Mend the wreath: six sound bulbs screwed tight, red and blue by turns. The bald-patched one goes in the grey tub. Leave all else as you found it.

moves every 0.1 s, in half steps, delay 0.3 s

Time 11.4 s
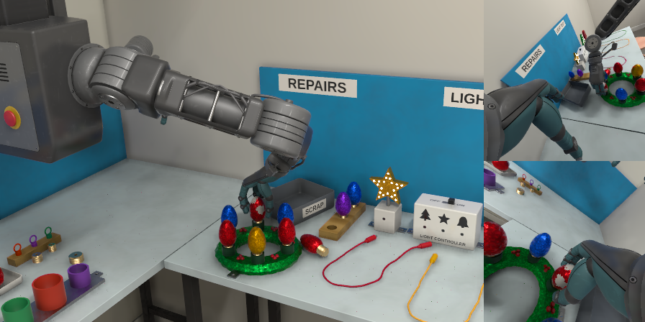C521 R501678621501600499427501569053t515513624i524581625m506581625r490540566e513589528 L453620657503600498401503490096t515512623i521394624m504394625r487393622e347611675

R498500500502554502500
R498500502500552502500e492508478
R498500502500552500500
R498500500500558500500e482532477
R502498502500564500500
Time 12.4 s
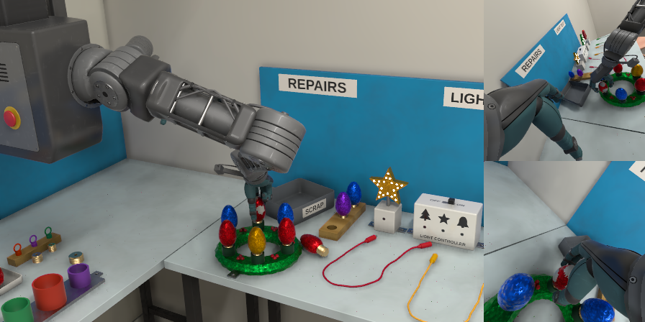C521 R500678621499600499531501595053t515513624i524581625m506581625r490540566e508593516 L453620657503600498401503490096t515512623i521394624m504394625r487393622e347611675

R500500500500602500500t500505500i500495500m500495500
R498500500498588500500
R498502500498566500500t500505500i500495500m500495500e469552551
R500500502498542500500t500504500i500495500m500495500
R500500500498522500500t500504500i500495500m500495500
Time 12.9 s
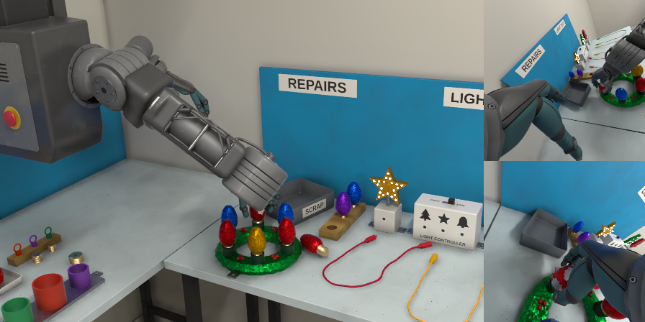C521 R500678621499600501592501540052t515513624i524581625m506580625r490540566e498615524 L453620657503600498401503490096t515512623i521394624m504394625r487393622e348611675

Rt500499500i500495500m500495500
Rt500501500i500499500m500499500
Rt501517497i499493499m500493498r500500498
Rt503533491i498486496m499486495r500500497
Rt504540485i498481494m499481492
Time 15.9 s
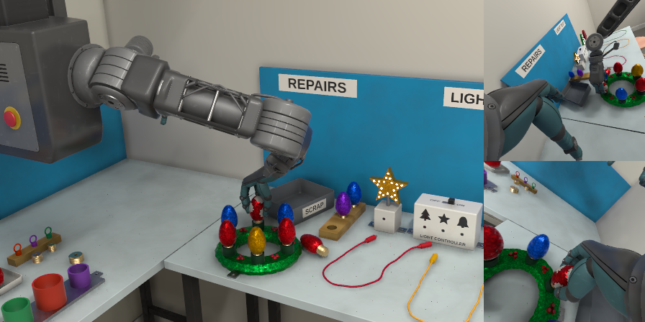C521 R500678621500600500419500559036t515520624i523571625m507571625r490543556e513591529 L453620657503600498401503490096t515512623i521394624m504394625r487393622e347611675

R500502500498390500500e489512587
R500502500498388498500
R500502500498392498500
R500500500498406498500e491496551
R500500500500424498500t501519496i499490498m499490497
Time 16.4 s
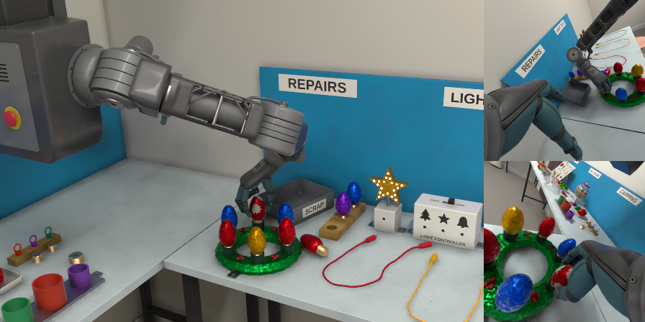C521 R500677621499600501407499464036t515520624i523571625m507571626r490543556e512597552 L453620657503600498401503490096t515512623i521394624m504394625r487393622e348611675

R500502500500448498500t500505499i500498499m500498499
R500502500500472498500t500498500i500502500m500501500
R500502500498498500500t500497500i500504500m501504500
R500500500498522500500t499494500i500506500m500506500r500500501
R500500500500550500500t499492500i500509500m500509500r500499505
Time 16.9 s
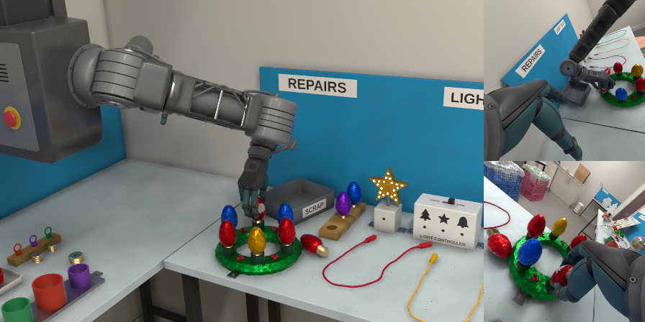C521 R500677621499600500458500409037t516520624i524572625m506572626r490543556e510596564 L453620657503600498401503490096t515512623i521394624m504394625r487393622e347611675

R502500498500572500500t500495500i500505500m500506500
R502500498500590500500t500499500r500499505e510498455
R500500500500602500500r500499505
R500500500500608500500r500499505
R500500500500610500500m500499500
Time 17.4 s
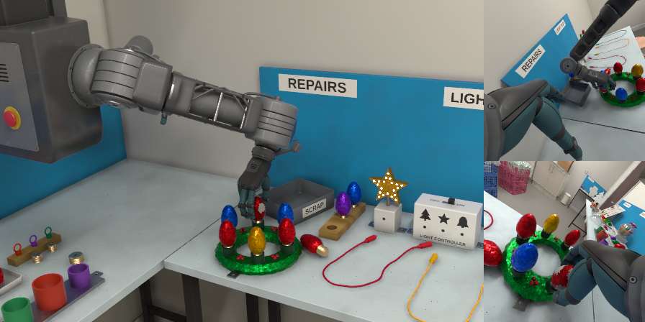C521 R500677621500600500434499425054t515511624i524581625m507581626r490542560e510597561 L453620657503600498401503490096t515512623i521394624m504394625r487393622e347611675

R500500500502610500500e510478408
R500500500502610500500
R500500498502610500500
R498498500502604500500
R498498500502586500500
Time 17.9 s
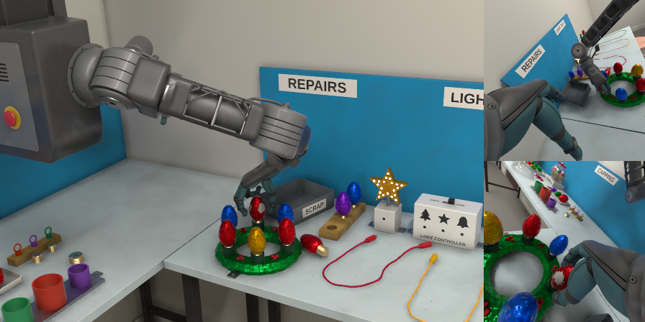C521 R500678621500600499401500513053t515512624i524581625m507581626r490540566e513595541 L453620657503600498401503490096t515512623i521394624m504394625r487393622e347611675

R498500500502572500500
R498500500500564500500
R498500500500560500500
R498500502502556500500
R498500502502552502500e493504483
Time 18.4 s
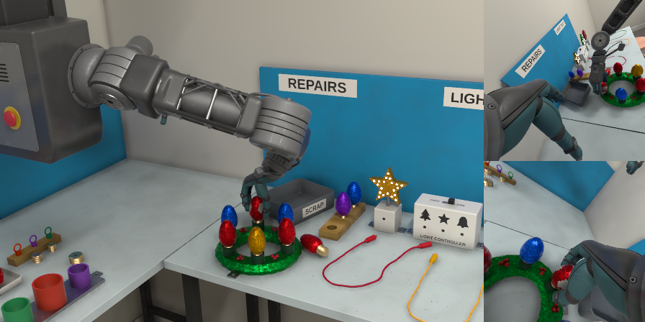C521 R501678621500600499446501584053t515512624i524581625m507581626r490541566e513587523 L453620657503600498401503490096t515512623i521394624m504394625r487393622e347611675

R498500500500552502500
R500500500500556500500e483528479
R502498502500562498500e477542478
R502500500500568500500
R502500500500578500500
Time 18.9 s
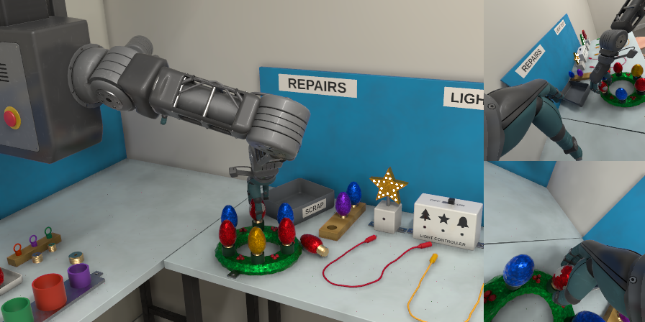C521 R500678621499600499494501600053t515512624i524581625m507581626r490541566e511586518 L453620657503600498401503490096t515512623i521394624m504394625r487393622e347611675

R504500503500594498500
R502500502500606498500
R500500502502610498500
R498500500500604500500t500505500i500495500m500495500
R498500500498590500500e457578560
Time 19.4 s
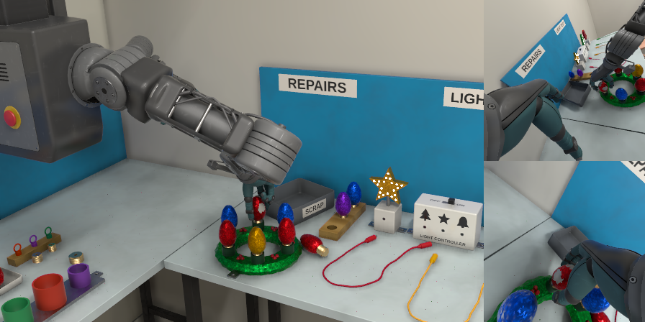C521 R500678621499600499558501581053t515512624i524581625m507581626r490541566e505599516 L453620657503600498401503490096t515512623i521394624m504394625r487393622e347611675

R500500500498570500500t500505500i500495500m500495500
R500500500498546500500t500504500i500495500m500494500
R498500500498524500500t500504500i500495500m500494500
R500500502500510500500t500499500i500495500m500494500
Rt500504500i500498500m500497499
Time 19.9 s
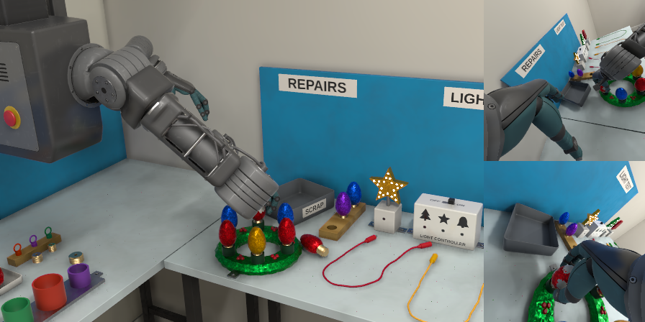C521 R500677621500600501600500509044t515517624i524576625m507576626r490541566e494621529 L453620657503600498401503490096t515512623i521394624m504394625r487393622e347611675

Rt502516497i499494499m499493497r500500498
Rt503527493i499490497m499489495r500500497
Rt503529492i498488497m499487495
Rt503529492i498485497m500484495r500500497
R500498500500492500500i498485497r500500497
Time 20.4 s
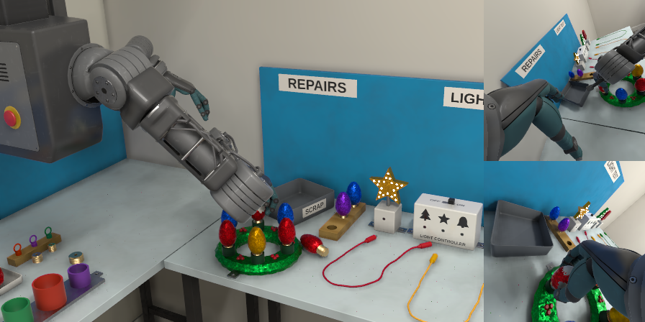C521 R500677621500600500600500497039t514518625i524572626m507572626r490541566e492623531 L453620657503600498401503490096t515512623i521394624m504394625r487393622e347611675

R500500500500480500500
R500500502500456500500r500500497
R500500502500434500500
R500500500500414500500e548422445
R500500500500400500500r500501498
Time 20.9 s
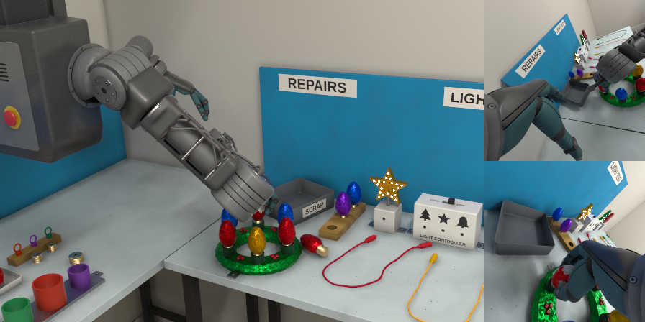C521 R500678621500600500600500504036t515520624i524571625m506571625r490541561e493622530 L453620657503600498401503490096t515512623i521394624m504394625r487393622e347611675

R498500500500392500500
R498500500500392500500
R498500500500406502500r500501499
R498500500500422502500
R496500499500430502500e524450514
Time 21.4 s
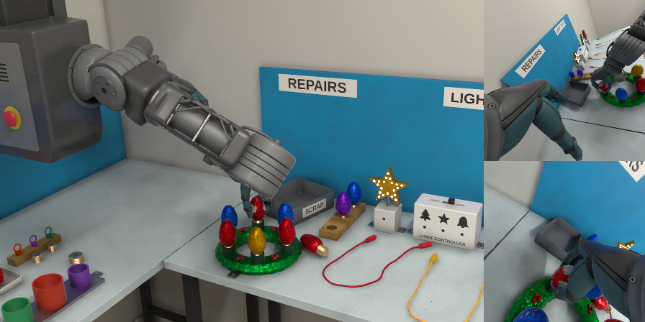C521 R500678621500600499567500574036t515520624i524571625m506571625r490541557e504602517 L453620657503600498401503490096t515512623i521394624m504394625r487393622e347611675

R496502499502436502500
R498502500502444500500e519466522
R498500498500448500500
R500502498498450500500
R498502498498446500500
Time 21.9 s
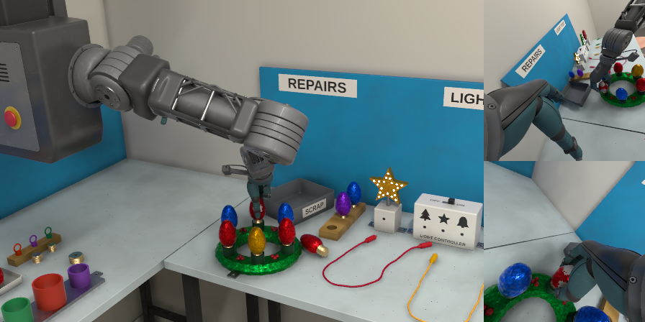C521 R500677621500600500500500600036t515520624i524571626m506571626r490542556e511588517 L453620657503600498401503490096t515512623i521394624m504394625r487393622e347611675

R498502498500440500500
R498500498500434500500
R498500498500428500500
R500502500500414500500
R500500498500398500500
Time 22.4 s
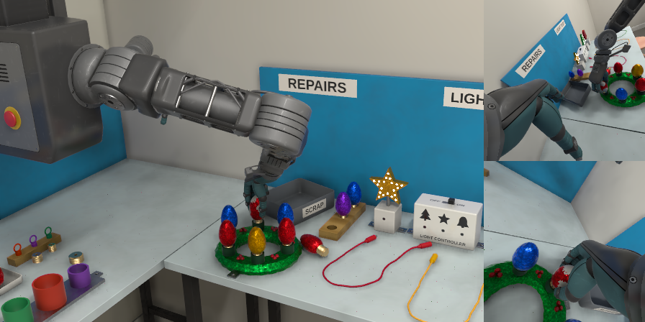C521 R500677621500600500453500588036t515520624i524571626m506571626r490542556e513586522 L453620657503600498401503490096t515512623i521394624m504394625r487393622e348611675

R500500498500392500500e501530587
R500500500498390500500
R500500500498390498500
R500498498500390498500
R500498498500390498500e491502578
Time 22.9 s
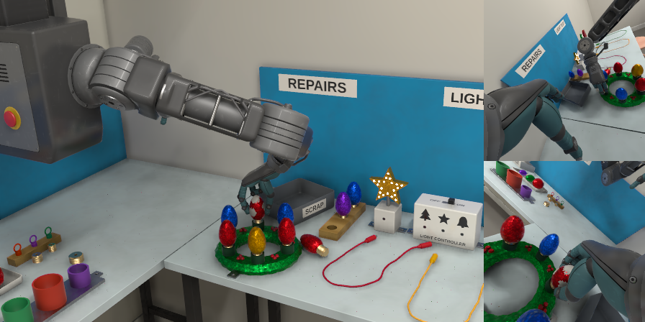C521 R500677621499600501403499525036t515520624i524571626m506571626r490542556e513594537 L453620657503600498401503490096t515512623i521394624m504394625r487393622e348611675

R500496500498394498500
R502494500498406500500
R502494500500422500500
R502496500500448500500
R498498500500470500500
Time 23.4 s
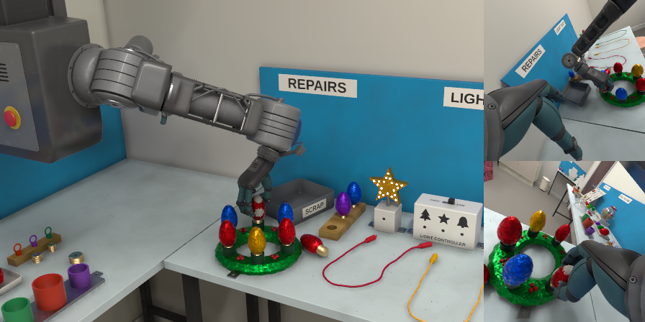C521 R500677621500600500427500432036t515520624i524571626m506571626r490542556e511597559 L453620657503600498401503490096t515512623i521394624m504394625r487393622e347611675

R498498500500486498500
hold
hold
hold
R502496500
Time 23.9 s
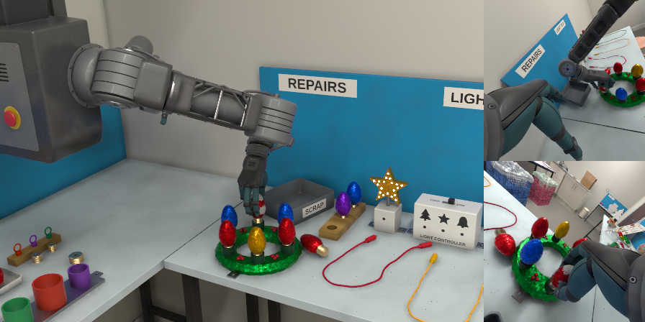C521 R500675621500600500463500407036t515520624i524571626m506571626r490542556e510596564 L453620657503600498401503490096t515512623i521394624m504394625r487393622e347611675

R502488500
R505476507502504498500
R511468516507512495500e509480495
R524468535518524491500
R539472556527536484500
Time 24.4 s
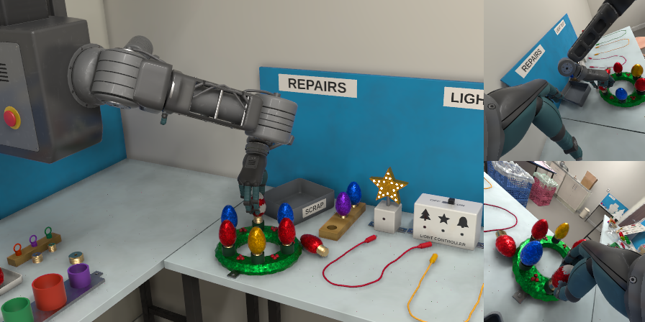C521 R500674621500600500463500407036t515520624i524571626m506571626r490542556e510596563 L453620657503600498401503490096t515512623i521394624m504394625r487393622e347611675

R552484572535546484500
R558494585542550483500
R564502588545552486500
R561506590549550488500
R559516583552548493500t501529491m500486495r500501499e500510490
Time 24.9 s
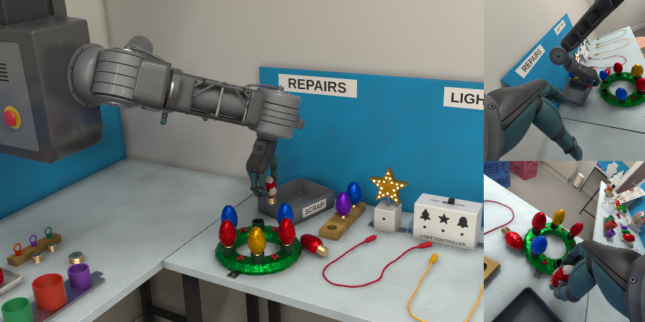C521 R511667635515597520439525425036t515520624i524571626m506571626r490542556e512592562 L453620657503600498401503490096t515512623i521394624m504394625r487393622e347611675

R554528576556546495500
R543554558555542497500
R527576541551536499500
R516582525540526501500
R508570514528516501500
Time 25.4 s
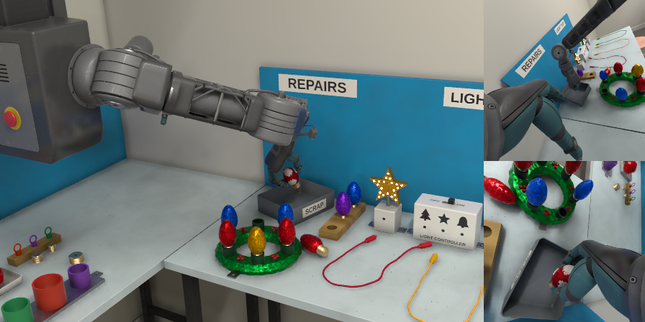C521 R527671659538579549419553477036t514520624i524571626m506571626r490543555e511595561 L453620657503600498401503490096t515512623i521394624m504394625r487393622e348611675

R503548505
R500530500
hold
hold
hold
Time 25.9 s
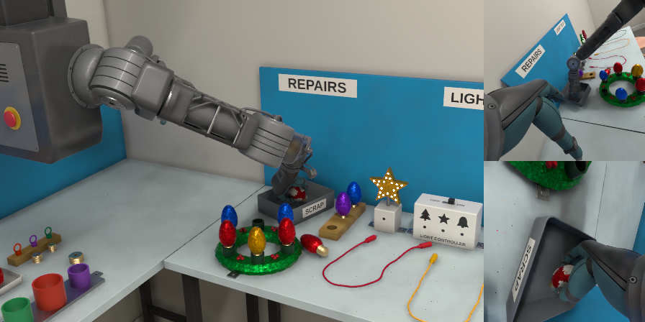C521 R531687664547565560417555506036t514520624i524571626m506571626r490543555e507605557 L453620657503600498401503490096t515512623i521394624m504394625r487393622e348611675

Rt502522495i498489497m500489497
R498498500t501507499i499496499m500496499
Rt500499500i500501500m500501500
R500496500t500497500i500503500m500503500
R500488500502502500500t500496500i500505500m500505500
R500476498501504504500t500487499i500515499m500515499r500498504
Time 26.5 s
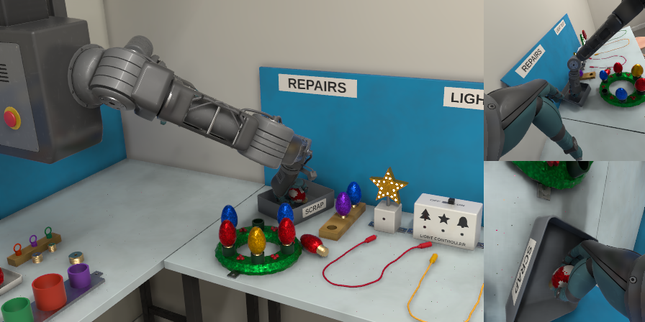C521 R530688664547565560417555505037t514519624i524572625m506572626r490543555e506606558 L453620657503600498401503490096t515512623i521394624m504394625r487393622e348611675

R501460492500510512500t501489500i500513500m500513499r500497506
R502446488501518520500t501494500i500508500m500507499r500498508
R503448480499528528500i500501500m500501500e517474473
R503456472500538536500r500500504
R504468466499544538500
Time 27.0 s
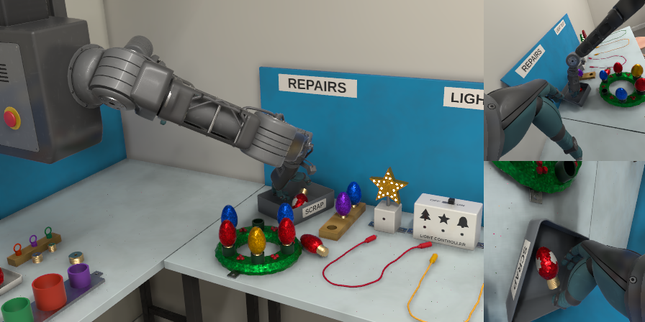C521 R531681663546567558414550510064t515507624i524586625m506586625r490541560e508604555 L453620657503600498401503490096t515512623i521394624m504394625r487393622e348611675

R505480458497548538500r500500502
R504490454496550536500
R505496450496552534500
R505498450496554532500
R505498450495556528500
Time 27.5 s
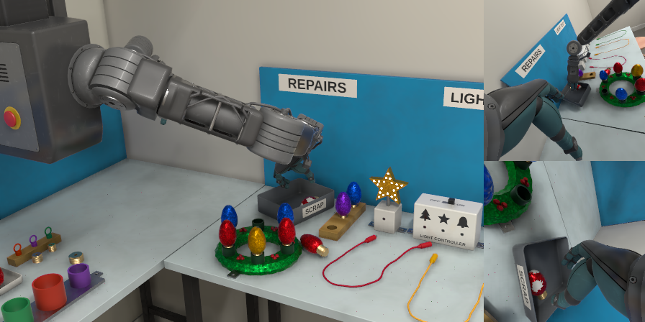C521 R531673653541582540413522544063t515507624i524586625m506586625r490541566e511599546 L453620657503600498401503490096t515512623i521394624m504394625r487393622e347611675

R505498450494558525500
R505500448492558523500
R505500448491560519500
R505500450489560516500t500505500i500495500m500495500
R505498450489560514500
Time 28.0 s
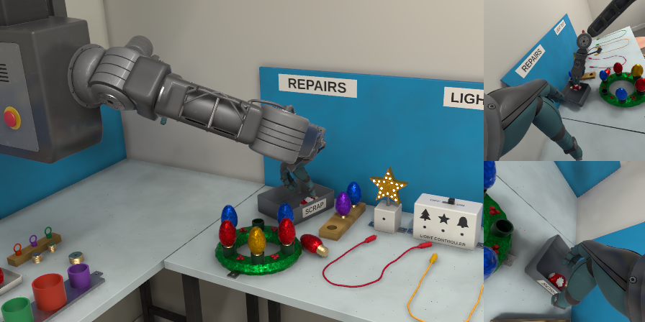C521 R532672639532593517443505582063t515507624i524586625m506586625r490541566e512594533 L453620657503600498401503490096t515512623i521394624m504394625r487393622e347611675

R507500450488562510500t500502500i500499500m500499500
R505500450487562506500t500509500i499496500m500496500r500500499
R505498450485562504500t500501500i500499500m500499500r500499500e499484482
R505500450484562501500t500508499i500495500m500495499r500500499e500488490
R507500450484562497500t500497500i500501500m500501500r500500501e499496494
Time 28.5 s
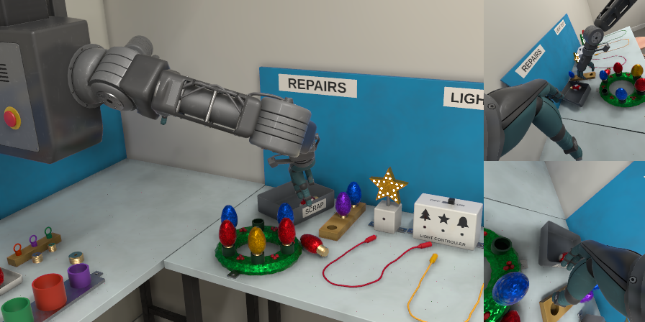C521 R534673624523597491494511599056t515511624i524582625m506583625r490541566e513588523 L453620657503600498401503490096t515512623i521394624m504394625r487393622e347611675

R505504450483560495500i500501500m500501500e500504502
R504504452481558493500
R506510456481554491500
R505520462482546489500
R503530470485532491500
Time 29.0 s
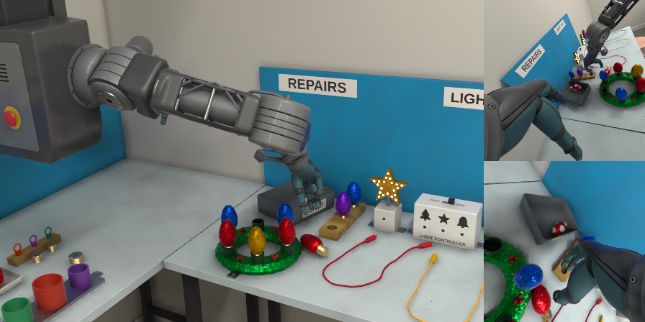C521 R534673609513593466547524585052t515514624i524580625m506581625r490540566e512586521 L453620657503600498401503490096t515512623i521394624m504394625r487393622e347611675

R502534478491520494500
R500530486
R499522494498502500500
R500510498
hold
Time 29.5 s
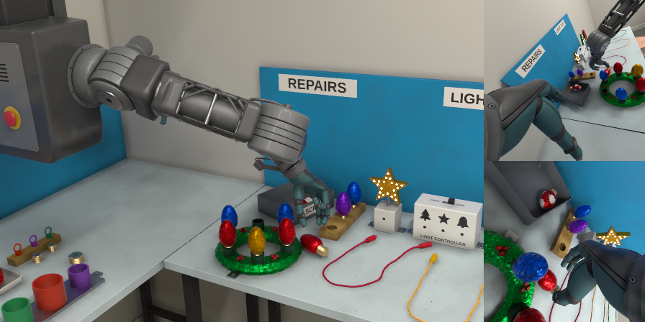C521 R535679600506587452573529562053t515513624i524581625m506581625r490540567e512591524 L453620657503600498401503490096t515512623i521394624m504394625r487393622e347611675

hold
R500500500
hold
R500504500
R500510500
R500518498
R501524496502502500500
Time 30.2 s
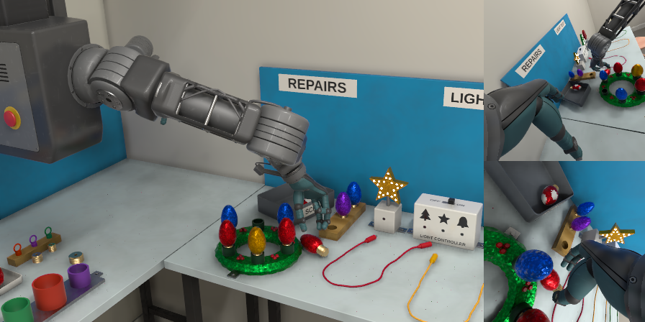C521 R535681600506587452573529562053t515513624i524581625m506581625r490540567e512592525 L453620657503600498401503490096t515512623i521394624m504394625r487393622e347611675

R501528494
R501530494500500498500
R501528494500500498500
R501524496t500505500i500495500m500495500
R501518496
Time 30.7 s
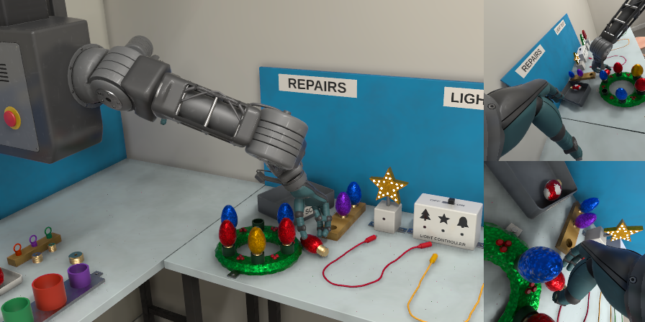C521 R535687599506588452574529561053t515513624i524581625m506581625r490540567e511594526 L453620657503600498401503490096t515512623i521394624m504394625r487393622e347611675

R500514498t500505500i500495500m500495500
Rt500504500i500495500m500495500
Rt500499500i500495500m500495500
Ri500495500m500495500
Ri500495500m500495500
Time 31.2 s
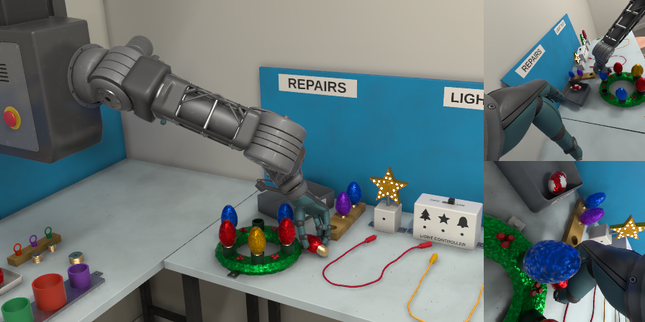C521 R536692598506588452574528561044t515516624i524575625m506575625r490540567e510597526 L453620657503600498401503490096t515512623i521394624m504394625r487393622e347611675

Ri500495500m500495500
R500500498t501502500i500499500m500501500
Rt501509499i500499499m500499499r500500499
R502496500t501515498i499497499m500497498r500500497
R504490501t501517498i499493499m500494498
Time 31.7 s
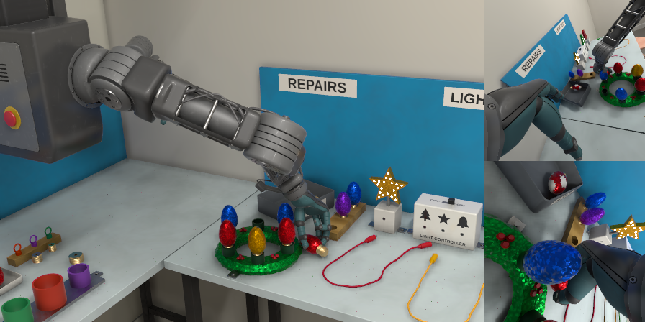C521 R536692598506588452574528561040t515513624i524569626m506569625r490540567e510597526 L453620657503600498401503490096t515512623i521394624m504394625r487393622e347611675

R508478503t501514498i499492498m500493498r500500497
R510470502t500514498i499490498m500492498r500500497
R512468502r500500497
R512468502t500515498i499491498r500500497
R508476503
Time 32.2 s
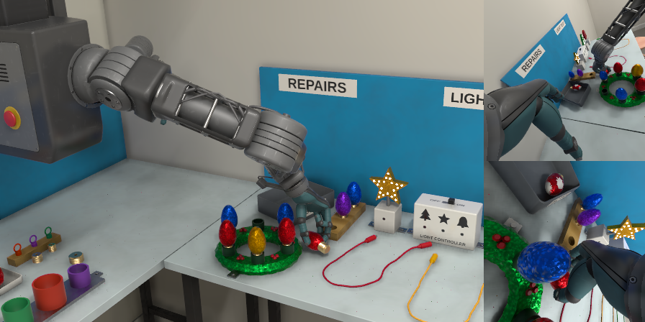C521 R537689598506588452574528561038t515517624i524570625m506570625r490540563e510596526 L453620657503600498401503490096t515512623i521394624m504394625r487393622e347611675

R506484503i499492498r500501497
hold
hold
Rt502516497r500501498
hold
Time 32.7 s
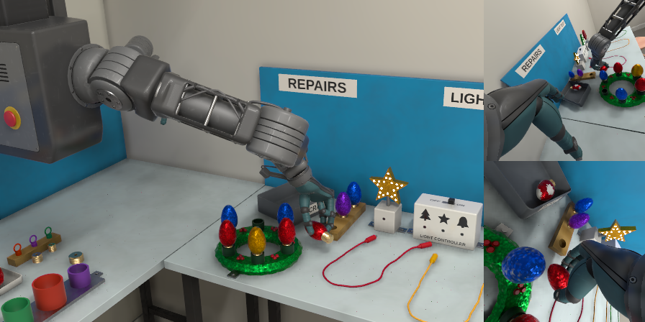C521 R539683599506588453574528561038t514516624i524569625m507569625r490541558e511592525 L453620657503600498401503490096t515512623i521394624m504394625r487393622e347611675

R500498500
R498484502501496508500
R497468504501490518500
R497440504500480533500
R493416507500472547500
R490400508504466558500
R485396514507462562500
